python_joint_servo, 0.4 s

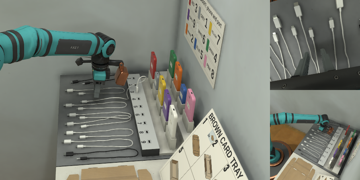R joints -10 14 99 5 72 43, 740 144 50, -10 7 -99, 57 82 0, 30. Base. Camera -73 -940 976, 57 60 -56, 74 -67 3
arm.servo_j([-0.180, 0.242, 1.726, 0.092, 1.257, 0.751])
arm.gripper.move(0.030)
base.move(0.000, 0.000, 0.000)

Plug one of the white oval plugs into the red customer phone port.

arm.servo_j([-0.149, 0.282, 1.704, 0.279, 1.465, 0.684])
